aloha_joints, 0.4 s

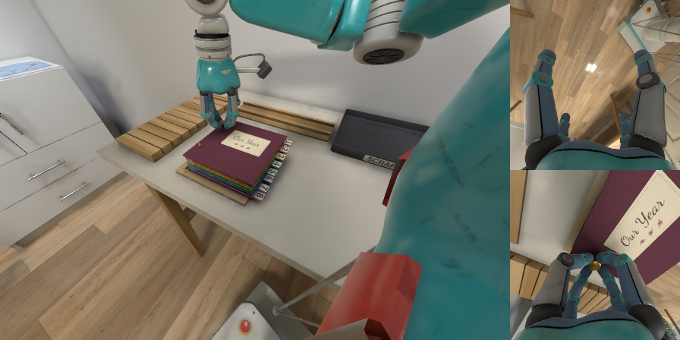R joints 39 45 -39 106 60 -101 -40, 430 -253 44, 1 1 -100, -4 100 1, 13, tips 0 -12 123, 12 0 123, 0 14 122, -15 0 122. L joints 80 105 -58 110 -67 103 -62, 343 467 346, 0 1 -100, 0 -100 -1, 126, tips 0 73 123, 73 0 123, 0 -73 123, -73 0 123. Torso joints 475. Base. Head -45 46. Camera 133 -57 248, 49 -49 -72, -71 -71 0
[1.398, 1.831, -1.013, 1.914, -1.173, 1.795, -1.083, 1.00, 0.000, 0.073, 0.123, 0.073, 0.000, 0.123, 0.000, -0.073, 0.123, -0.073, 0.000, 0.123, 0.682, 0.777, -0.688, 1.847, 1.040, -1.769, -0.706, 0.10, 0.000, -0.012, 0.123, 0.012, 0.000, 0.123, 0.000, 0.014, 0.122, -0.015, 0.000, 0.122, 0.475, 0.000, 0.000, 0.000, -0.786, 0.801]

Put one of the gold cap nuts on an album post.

[1.398, 1.831, -1.013, 1.913, -1.173, 1.795, -1.084, 1.00, 0.000, 0.073, 0.123, 0.073, 0.000, 0.123, 0.000, -0.073, 0.123, -0.073, 0.000, 0.123, 0.680, 0.767, -0.688, 1.848, 1.025, -1.772, 0.256, 0.00, -0.001, -0.007, 0.120, 0.004, 0.001, 0.120, -0.003, 0.005, 0.118, -0.005, 0.001, 0.118, 0.476, 0.000, 0.000, 0.000, -0.784, 0.801]
